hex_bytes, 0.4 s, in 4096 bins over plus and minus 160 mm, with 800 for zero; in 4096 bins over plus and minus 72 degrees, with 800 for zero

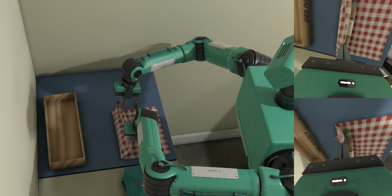R -31 1454 1164, -19 96 -20, 96 23 17, 2. L 12 1453 993, -27 94 22, 96 23 18, 2. Base. Camera 1554, 4 77 64, 100 -6 0

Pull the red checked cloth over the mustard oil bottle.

831A0E93A7C680080CFFF7A09F695B7B48007FAFE1800800800
